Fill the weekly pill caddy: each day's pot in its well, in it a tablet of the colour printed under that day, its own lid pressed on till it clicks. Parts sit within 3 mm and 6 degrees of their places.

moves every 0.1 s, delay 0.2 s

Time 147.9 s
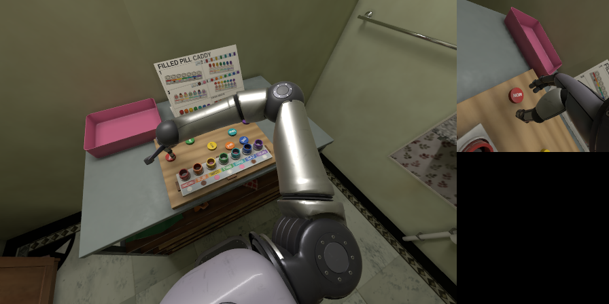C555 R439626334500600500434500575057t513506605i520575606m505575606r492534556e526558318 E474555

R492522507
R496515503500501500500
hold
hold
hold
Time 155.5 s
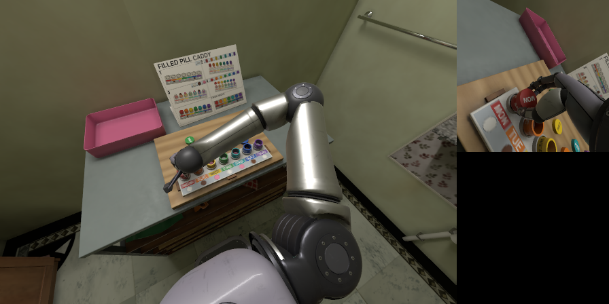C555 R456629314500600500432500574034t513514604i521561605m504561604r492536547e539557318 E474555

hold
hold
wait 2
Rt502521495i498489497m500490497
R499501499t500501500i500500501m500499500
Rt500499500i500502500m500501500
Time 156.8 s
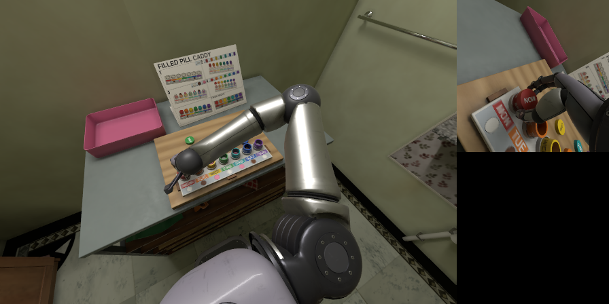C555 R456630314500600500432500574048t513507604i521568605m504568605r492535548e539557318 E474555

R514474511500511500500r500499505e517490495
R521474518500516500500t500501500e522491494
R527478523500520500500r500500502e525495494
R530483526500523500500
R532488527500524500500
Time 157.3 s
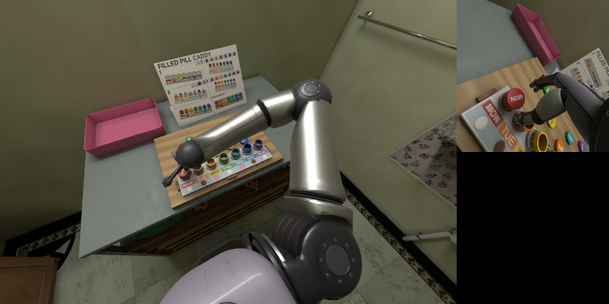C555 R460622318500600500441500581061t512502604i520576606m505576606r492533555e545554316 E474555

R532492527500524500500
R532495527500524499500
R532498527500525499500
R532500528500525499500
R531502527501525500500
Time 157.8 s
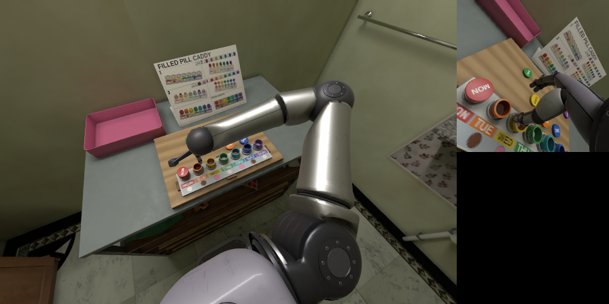C555 R473618329500600500470500595061t512503604i520576606m505576606r492534555e553554314 E474555

R532504527501524500500
R532506527501524500500e511510498
R532508527500524499500
R532511527500525499500
R531514527500524499500
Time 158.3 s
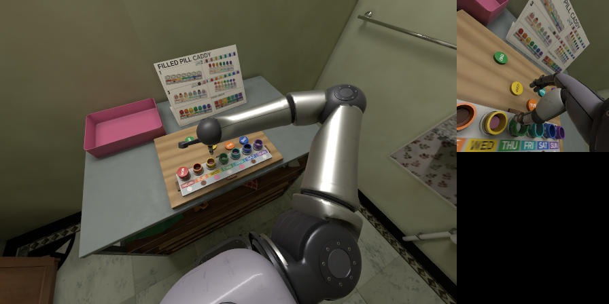C555 R485619340500600500502500600061t512503604i520576606m505576606r492534555e559556312 E474555

R530519526500523500500
R528523524500521500500
R523527519501517500500
R516529513501513500500
R509525507
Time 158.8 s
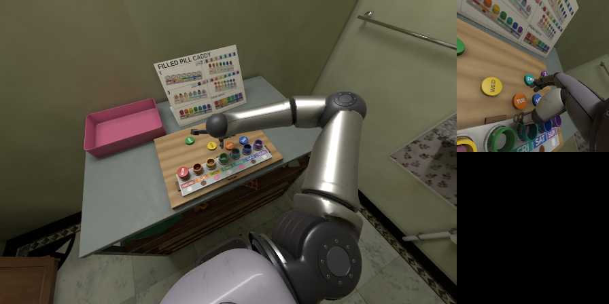C555 R497626350500600499533501594061t512503604i520576606m505576606r492534555e560560313 E474555

R504519503
hold
hold
R499501499
hold
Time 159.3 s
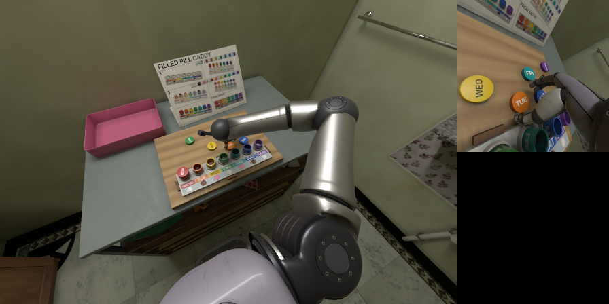C555 R501635353500600500541500591061t512503604i520576606m505576606r492534555e559562314 E474555

hold
hold
R499506499t500505500i500497499m500496499
R499512499t500506500
R499515499i500496500m500495500
R499513499t500505500i500494500m500495500
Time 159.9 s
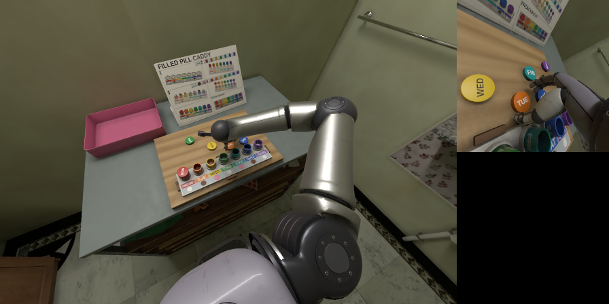C555 R500636353500600500541500591054t513506604i520573605m505573605r492534555e559563314 E474555

R499508499t500505500i500494500m500495500
R499504499t500505500i500495500m500495500
Rt500504500i500495500m500495500
Rt500504500i500495500m500495500
Rt500499500i500495500m500498500
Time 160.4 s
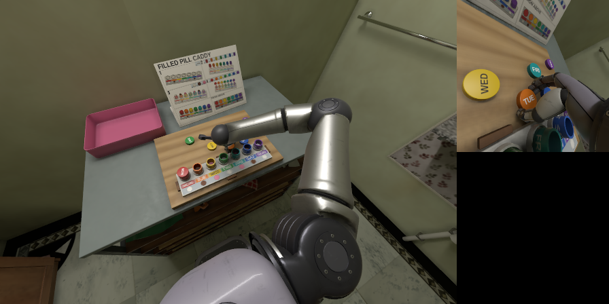C555 R500640353500600500541500591041t513513604i520566605m505566605r492534555e558564315 E474555

R500499499t500502500i500499500
R500495499t501509499i500498500m500497499r500500499
R500490499t501514498i500497500m500495499r500500497
R498479498500499500500t501511499m500496499
R496469496500497500500t500511499i499494499m500494499e508491495
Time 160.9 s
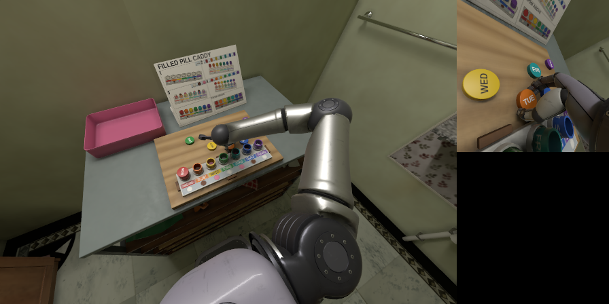C555 R500639353500600500541500591038t513514604i520564605m505564605r492534554e558564314 E474555

R490461489500491499500r500500498e508489494
R484458483500485499500r500500498
R479463477500480500500r500500498
R476470475500478500500t501512498r500500498
R475478474500477500500r500500498
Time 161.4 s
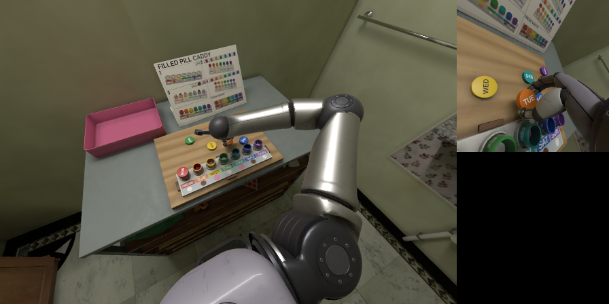C555 R496624348500600500526500597037t513514605i520563605m505564605r492534550e561559312 E474555

R475484474500476500500t501513498r500501498
R475489473500476500500
R475491474500476500500i500494499m500494498r500501499
R475494473500476500500r500501499
R475496474500476500500t501514497m500493498
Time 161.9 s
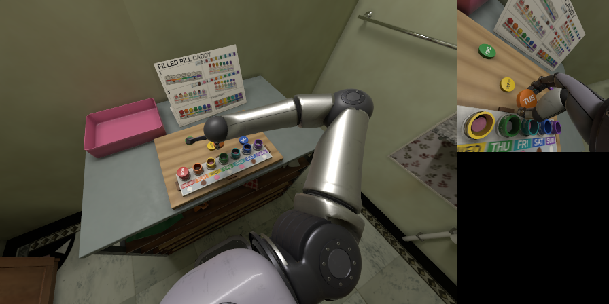C555 R487619339500600500498500600037t513514605i520563605m505564605r492535548e561556311 E474555

R475498474500477500500
R475500474499477500500i499494499r500501499e494501503
R475502473499477500500i499493499
R475505474499476500500t501515498
R476507475500477500500
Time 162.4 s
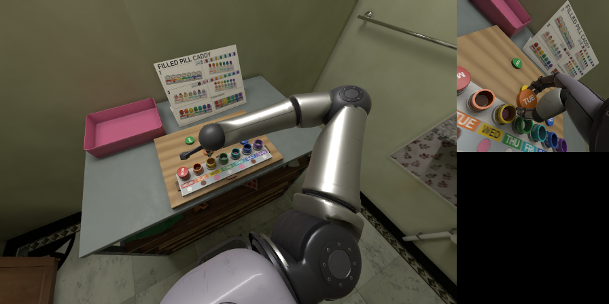C555 R477619329500600500467500594037t513514604i520563605m505564605r492536547e559555312 E474555

R478510476500479500500
R482514480500482500500
R486516484500486500500
R491516490
R494513494
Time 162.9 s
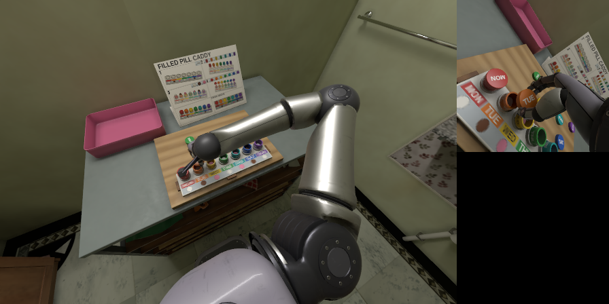C555 R470623321501600500442500582037t513514605i520563605m505564605r492536547e555556314 E474555

R497509497
hold
hold
hold
hold
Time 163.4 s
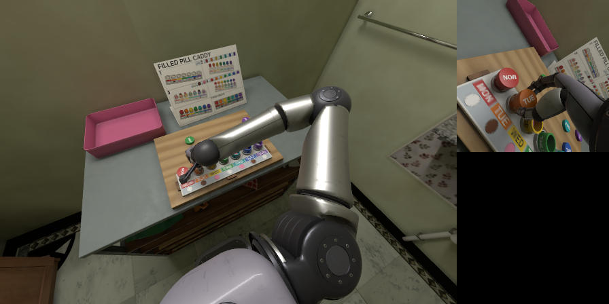C555 R468627320500600500440500580037t513514605i520563605m505564605r492536547e553557315 E474555

R499501500
R499503500
R499506500
R499508500
R499508499
R499506499
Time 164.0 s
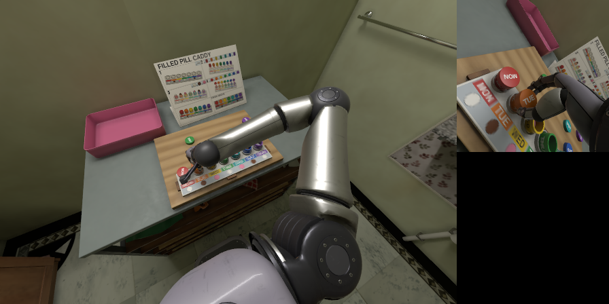C555 R468628320500600500440500580037t513514605i520563605m505564605r492536547e552558315 E474555

R500504499
hold
hold
hold
R499504500t503525493i498488497m500489497r500500501
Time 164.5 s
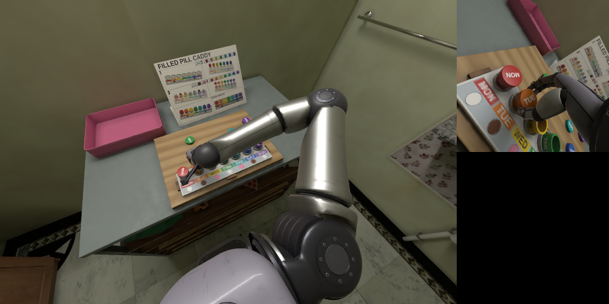C555 R468630320500600500440500580037t513514605i520563605m505564605r492536547e552558316 E474555

R499507500t504537486i498482495m500483494
R499510500t504538485i498481495m500482494
R500512500t504539484i498480495m500480494
R500512500r500500499
R500511500
R500505500m499481493
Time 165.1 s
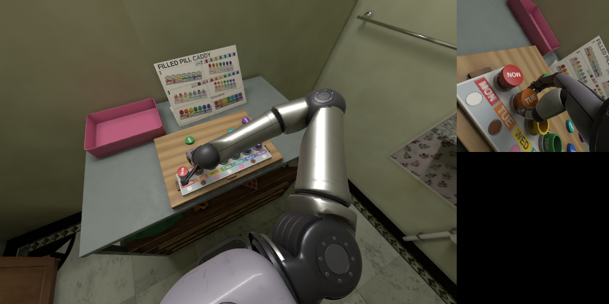C555 R468631320500600501440499580034t513515604i520562605m505563605r492536547e551559317 E474555

R500499500e504502500
R500495500e504500499
R500492500
R500492500
hold
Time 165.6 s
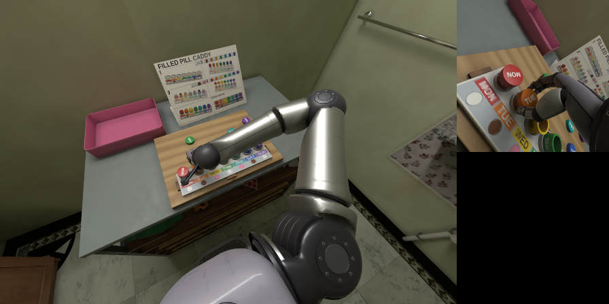C555 R468630320500600500440500580035t514516604i520562605m505563605r492536547e552559316 E474555

R499496499
hold
hold
hold
R500502499
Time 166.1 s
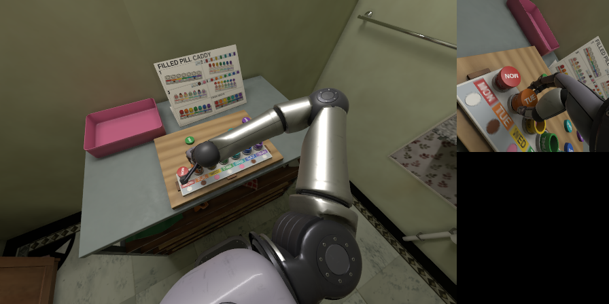C555 R468628320500600500440500580035t514516604i520562605m505563605r492536547e553558315 E474555

R500505499
R500507499
R499508499
hold
R499503499
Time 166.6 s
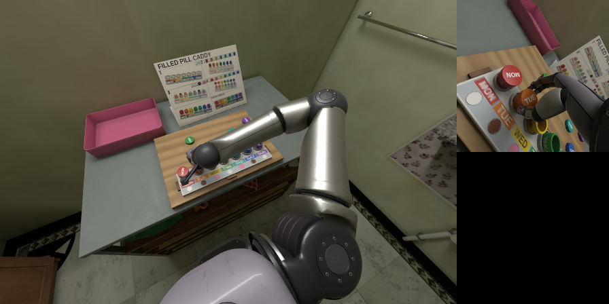C555 R468630320500600500440500580035t514516604i520562605m505563605r492536547e552559316 E474555

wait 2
Rt502530490i498485496m500485495
Rt500511498i499495499m500495499
R500501499t500499500i500501500m500501500
Rt500498500i500502500m500502500
R500500499t500498500i500503500m500503500
R499498499t500497500i500504500m500504500
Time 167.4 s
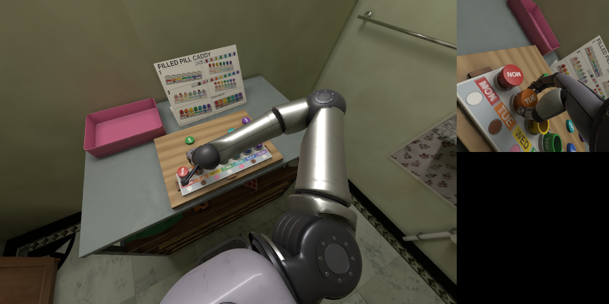C555 R468630320500600500440500580038t513513605i520564605m505564605r492536547e552559316 E474555

R499492500t500488499i500512500m500512500r500499504
R500486502t500489500
R503478511500502501500t500493500i500507500m501506500r500499505
R507473521500504501500r500499505
R513474537500507500500t499500500
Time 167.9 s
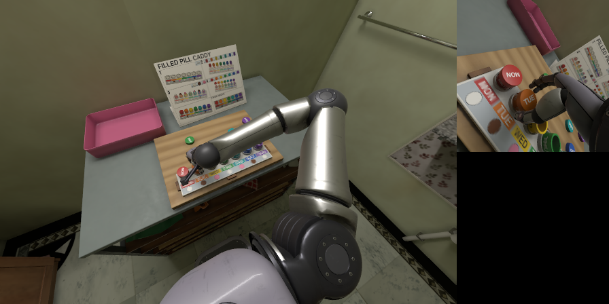C555 R469627320500600500440500580062t513502604i520576605m505576605r492535551e553558315 E474555

R517480549500509500500r500499503
R520491558500510500500
R520502561500511500500t500501500e513508497
R519516556500510500500e506513501
R517526548501509499500e500516504
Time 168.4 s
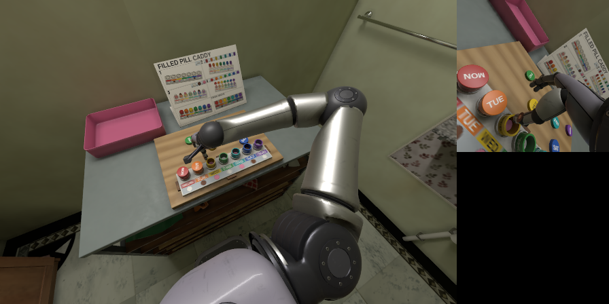C555 R474621336500600500448500585062t512502604i520576605m506576605r492534555e560556312 E474555

R512532534501506499500
R507532521
R503526510
R501519503
hold
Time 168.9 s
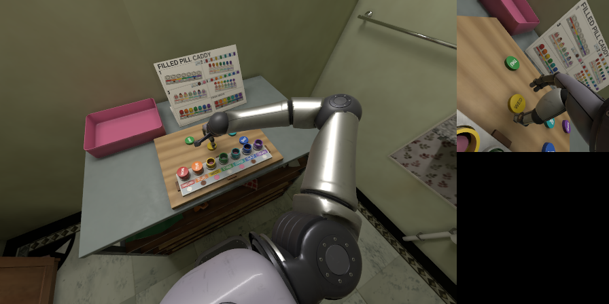C555 R479631352500600500456500590061t513503604i520576605m506576605r492534555e559562313 E474555

hold
R499501499
hold
hold
hold
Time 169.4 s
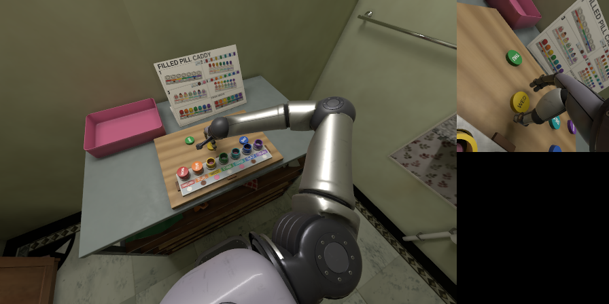C555 R480635353500600500456500590061t513503604i520576605m506576605r492534555e558563314 E474555

R500506499t500505500i499495500m500495500
R500512498
R500515498t500505500i500495500m500495500
R499513499t500505500i500495500m500495500
R499508499t500505500i500495500m500495500
Rt500505500i500495500m500495500
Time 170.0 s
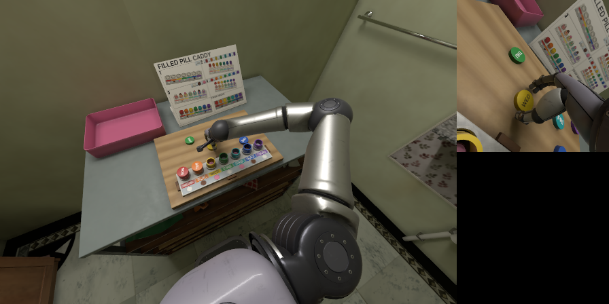C555 R480639352500600500456500590049t513508604i520570605m505570605r492534555e558564315 E474555

Rt500504500i500495500m500495500
Rt500504500i500495500m500495500
Rt500499500i500495500m500499500
Rt500502500i500499500m500499500
R500496499t500508499i500498499m500497499r500500499
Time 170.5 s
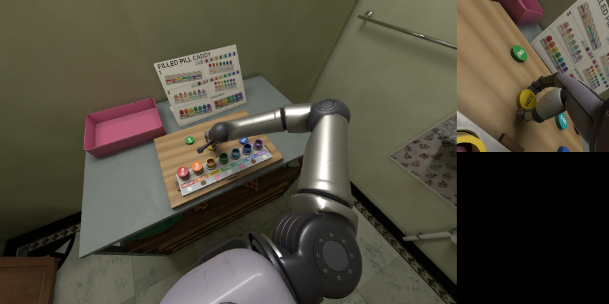C555 R480640352500600500456500590040t513512605i520564605m505564605r492534555e557565315 E474555

R500492499t501515498i499496499m500494498r500500497
R500482498t501515497i499494499m500493498
R500473494t501515497i499493499m500492498
R500464483500499500500t501514498r500500498
R500461470500497500500r500500498
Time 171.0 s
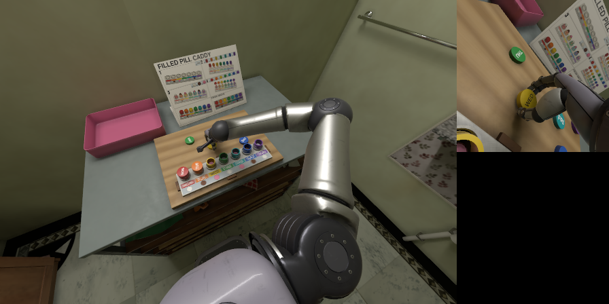C555 R480636352500600500456500590037t513514604i520563605m505564605r492534552e558563314 E474555

R501463458500496500500r500500498e519490489
R502469450500494500500
R502479447500494500500r500500498
R502489449500494500500
R501501458
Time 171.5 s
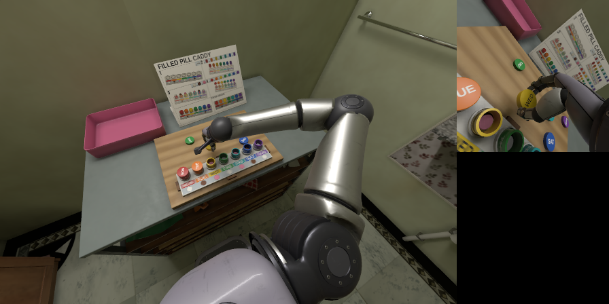C555 R480623337500600500452499587037t513514604i520563605m506564605r492534550e565559310 E474555

R501510470499497500500r500501499
R500514482
R500513491
Rr500501499
R499504498
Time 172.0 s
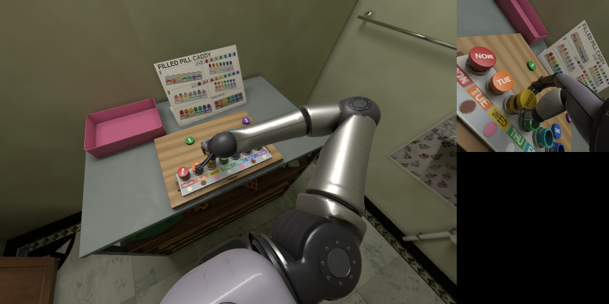C555 R481626326500600500448500585037t513514604i520563605m506564605r492535548e566560310 E474555

hold
hold
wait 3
R500502500
R500504500
R500507500
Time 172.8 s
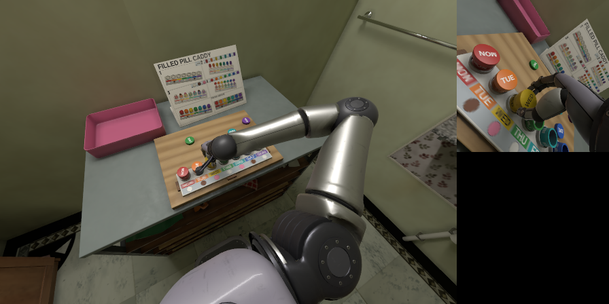C555 R481627326500600500448500585037t513514604i520563605m506564605r492536547e566560310 E474555

R499508500
R499508499
R499506499
hold
hold
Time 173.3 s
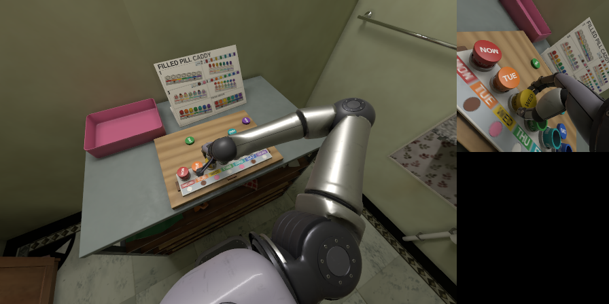C555 R481630326500600500448500585037t513514604i520563605m506564605r492536547e565561310 E474555

hold
R499505500t500519496i499491499m499491498
R499507499t502530491i499485497m499485496
R500510499t503538485i498481495m499481493
R500512499
R500512500500500499500t503538485i498480495m500480493
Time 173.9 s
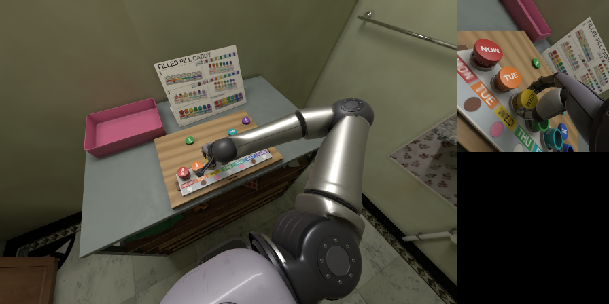C555 R481630326499600500448500585035t513515604i520562605m505563605r492536547e565562311 E474555

Rr499501500
R501504500t504538485
R501499500
R501495500
R500492500
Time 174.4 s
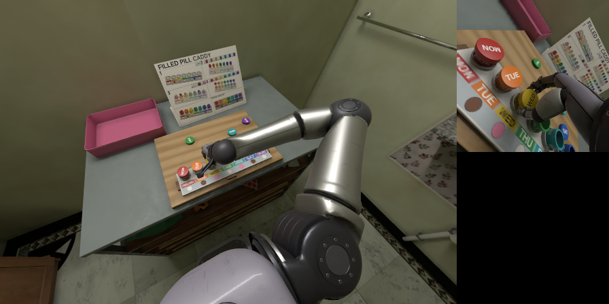C555 R481631326499600501448499585034t513515604i520562605m505563605r491536547e565562311 E474555

R500492500
R499493499
hold
hold
hold
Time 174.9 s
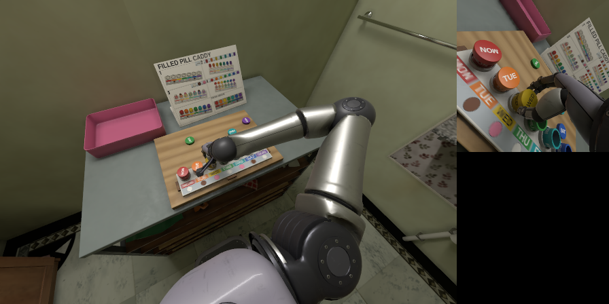C555 R481629326500600500448500585034t513515604i521562605m505563605r491536547e565560310 E474555

R499501499e501504500
R498504498
R498506498
R498506498
R499505499
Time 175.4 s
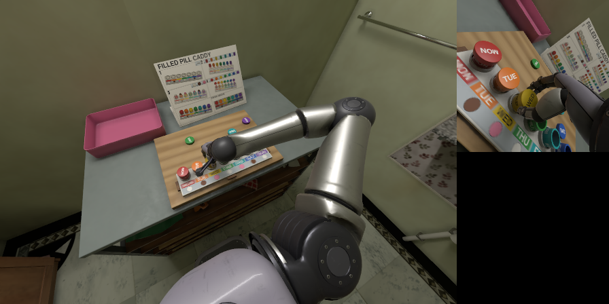C555 R481629326500600500448500585034t513515604i521561605m505563605r491536547e565561311 E474555

hold
hold
hold
Rt502530491i498485496m500485495
Rt500511498i499495499m500495499
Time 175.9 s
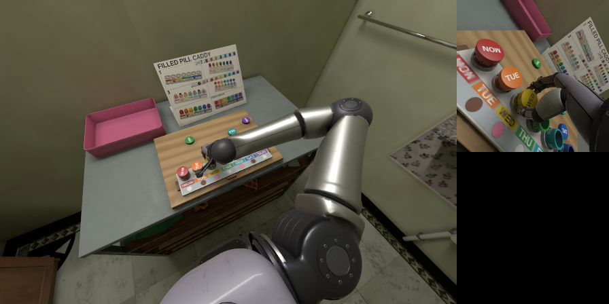C555 R480630326500600500448500585035t513515604i521561605m505563605r491536547e564561311 E474555

R499500499t500499500i500501500m500501500
Rt500498500i500502500m500502500
R499499499t500498500i500503500m500503500
R499497499t501497500i500504500m500504500
R499492500t500489500i500511500m500511500r500499503
R498486501i500511500m500511500r500499504
R493478507t499493500m500507500r500499504
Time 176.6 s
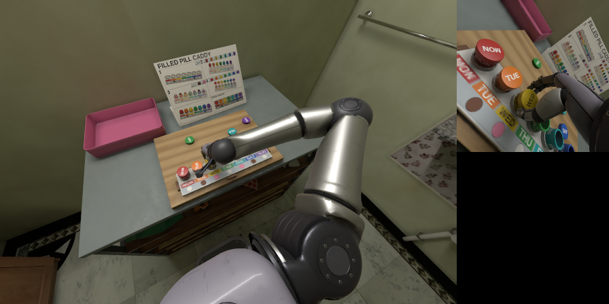C555 R480630325500600500448500585044t513511604i521566606m505567605r491536547e565561311 E474555

R487472516t500498500i499503500r501499504
R477473528r501499504
R468479539t500501500
R462489546500501500500r500499502e463493514
R459497550e457500516
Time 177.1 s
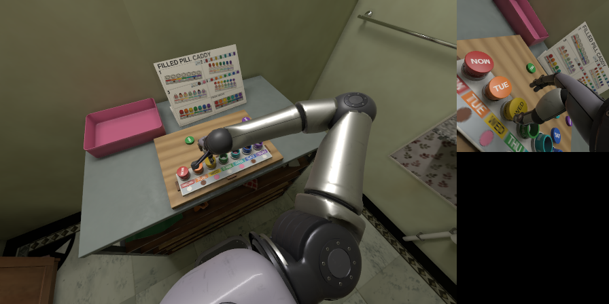C555 R476621331500600500448500585062t513502605i520576606m505576605r492534554e560556312 E474555

R459506551
R460514550
R463521546
R467526540
R475529530
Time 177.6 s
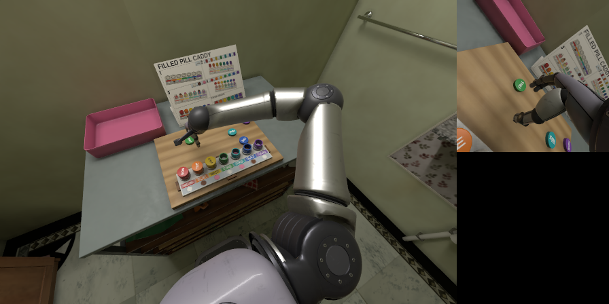C555 R461622350500600499449501586061t513503604i520576606m505576605r492534555e543557317 E474555

R483529520
R491524510501501500500
R496518504
hold
hold
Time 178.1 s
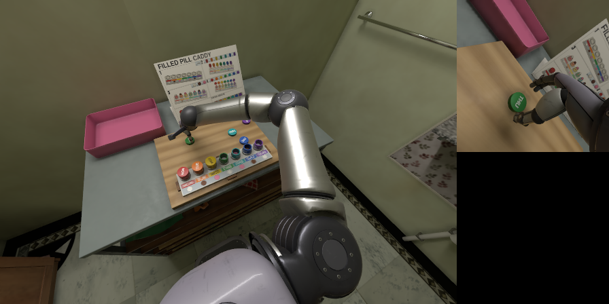C555 R453633361500600500449501586061t513503604i520576606m505576605r492534555e533563319 E474555

hold
R500500499
hold
hold
R501506499t500505500i500496500m500495500
R501512499
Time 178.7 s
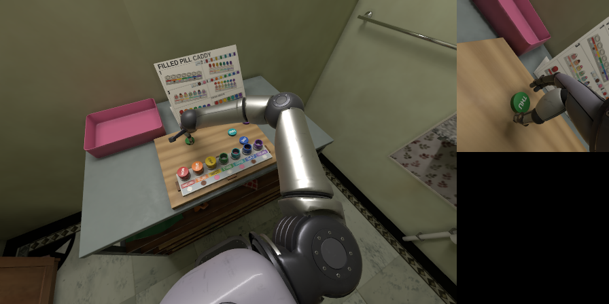C555 R453635361500600500449500586061t513503604i520576606m505576605r492534555e532564319 E474555

R501515499t500505500m500495500
R500513499t500505500i500496500m500495500
R500508499t500504500m500495500
Rt500504500i500496500m500495500
R500501498t500504500i500496500m500495500
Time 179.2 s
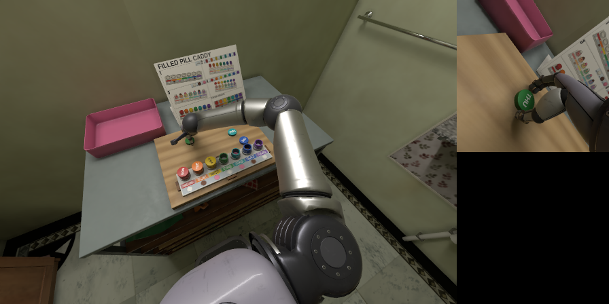C555 R453639361500600500449500586047t513510605i520570606m505569605r492534555e532566320 E474555

Rt500504500i500496500m500495500
Rt500504500i500495500m500495500
Rt500499500i500495500m500499500
R500496499i500494500
R501491498t500504499i500499499m500497499
